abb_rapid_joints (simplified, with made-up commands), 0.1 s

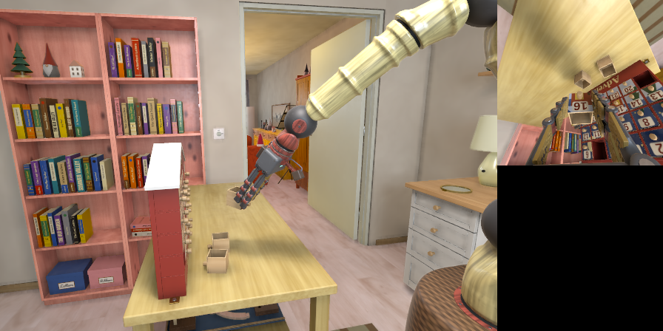R joints 37 1 13 115 -17 16 23, 506 -386 199, 42 -42 -81, 71 71 0, 49. Torso joints 63. Base. Camera 650 369 448, -19 -96 -19, -98 20 -2
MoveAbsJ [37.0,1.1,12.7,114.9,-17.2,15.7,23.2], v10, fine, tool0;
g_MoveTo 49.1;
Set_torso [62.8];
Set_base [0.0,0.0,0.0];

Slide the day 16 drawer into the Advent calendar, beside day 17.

MoveAbsJ [39.0,2.9,11.1,115.3,-2.2,14.1,2.7], v80, fine, tool0;
g_MoveTo 43.2;
Set_base [0.0,0.1,0.0];
